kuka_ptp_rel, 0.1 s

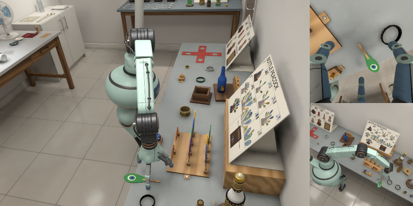R joints 71 59 65 8 53 74, 189 -611 848, 0 0 -100, -86 -51 1, 140, tips 0 -78 147, 68 39 147, -67 39 147. Torso joints 286. Base. Camera 400 -1211 1650, -23 77 -59, 97 23 -8

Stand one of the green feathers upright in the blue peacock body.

PTP_REL {A1 1.00, A2 -0.74, A3 1.91, A4 2.02, A5 -1.67, A6 -1.74}
GRIP(119.5)
SET_thumb({thumb_x 0.0, thumb_y 1.3, thumb_z 0.4})
SET_index({index_x -2.3, index_y -1.1, index_z 0.2})
SET_middle({middle_x 2.6, middle_y -1.6, middle_z 0.2})
